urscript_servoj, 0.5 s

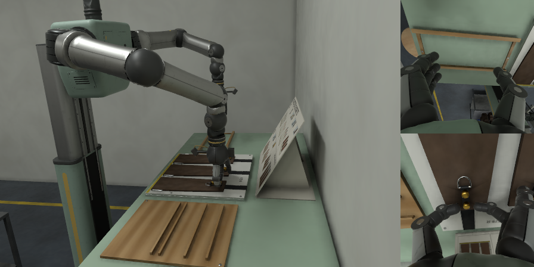R joints 80 27 -109 85 -64 -7 59, 535 -146 20, 0 3 -100, 1 100 3, 23, tips 0 -22 129, 23 93 137, 0 19 131, -23 93 137. L joints 102 68 -117 109 -74 0 -140, 456 391 144, 0 -1 -100, -1 -100 1, 105, tips 0 62 145, 23 -60 147, 0 -61 146, -23 -61 146. Torso joints 859. Base. Camera 718 -1165 505, -22 94 -28, 98 21 -6
servoj([1.3952, 0.4740, -1.8977, 1.4843, -1.1245, -0.1142, 1.0215]) # right
rq_move(208) # right
set_thumb([0.000, -0.022, 0.129]) # right
set_index([0.023, 0.093, 0.137]) # right
set_middle([0.000, 0.019, 0.131]) # right
set_ring([-0.023, 0.093, 0.137]) # right
servoj([1.7811, 1.1801, -2.0336, 1.9102, -1.2834, -0.0050, -2.4414]) # left
rq_move(42) # left
set_thumb([0.000, 0.062, 0.145]) # left
set_index([0.023, -0.060, 0.147]) # left
set_middle([0.000, -0.061, 0.146]) # left
set_ring([-0.023, -0.061, 0.146]) # left
set_torso([0.859])
set_base([0.000, 0.000, 0.0000])

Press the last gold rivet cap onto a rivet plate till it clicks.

servoj([1.4095, 0.4838, -1.8888, 1.5036, -1.1413, -0.1099, 1.0303]) # right
rq_move(201) # right
set_thumb([0.000, -0.023, 0.129]) # right
set_index([0.023, 0.102, 0.129]) # right
set_middle([0.000, 0.021, 0.131]) # right
set_ring([-0.023, 0.101, 0.130]) # right
set_thumb([0.000, 0.063, 0.145]) # left
set_index([0.023, -0.061, 0.147]) # left
set_base([0.000, 0.000, -0.0001])
